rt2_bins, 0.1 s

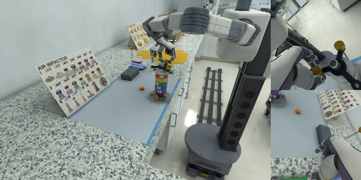R 540 -109 113, 0 0 -100, 66 75 0, 37, tips 15 11 125, 15 82 125, 6 44 74, -10 40 66, -21 39 60. L 444 216 226, 0 0 -100, 100 -6 0, 29, tips 23 -26 124, 24 -72 125, 4 -68 124, -10 -41 58, -22 -40 52. Base. Camera 390 1183 567, 21 -84 -49, -97 -24 0

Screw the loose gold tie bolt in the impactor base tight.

0 128 128 128 128 128 128 157 128 128 128 128 128 128 128 128 128 128 128 128 128 128 128 128 128 128 128 128 128 157 128 128 128 128 128 128 128 129 128 128 128 128 128 128 131 128 128 128
